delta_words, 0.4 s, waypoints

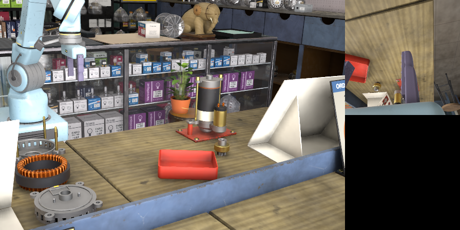R -303 269 1299, 0 100 0, -54 0 84, 72. Base. Camera 527, 1 29 96, 100 -3 0

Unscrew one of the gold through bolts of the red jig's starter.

R up 9
